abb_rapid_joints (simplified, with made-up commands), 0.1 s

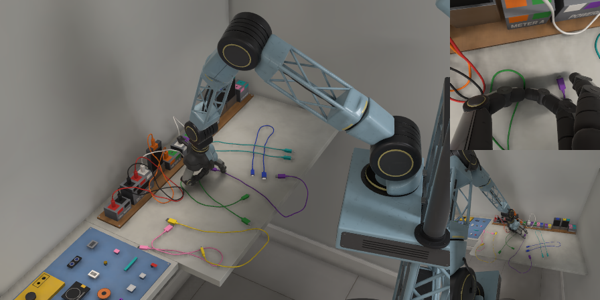R joints -4 52 -20 110 25 11 88, 696 -185 839, 15 -21 -97, -50 -86 12, 0, tips 0 -11 158, 30 95 176, 0 7 162, -30 94 176. Torso joints 593. Base. Camera 116 1435 2290, 22 -76 -61, -96 -27 -2
MoveAbsJ [-4.2,51.8,-20.1,110.1,25.0,10.8,87.9], v10, fine, tool0;
g_MoveTo 0.0;
Set_thumb [0.0,-11.1,157.9];
Set_index [30.3,94.6,176.0];
Set_middle [0.0,6.7,161.6];
Set_ring [-30.3,94.4,176.5];
Set_torso [592.5];
Set_base [0.0,0.0,0.0];

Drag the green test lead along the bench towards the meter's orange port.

MoveAbsJ [-2.9,52.6,-19.5,109.2,25.1,9.1,87.2], v100, fine, tool0;
Set_thumb [0.0,2.9,148.9];
Set_index [30.3,94.4,176.0];
Set_middle [0.0,-16.3,144.6];
Set_ring [-30.3,94.0,176.7];
Set_base [0.1,0.0,0.0];
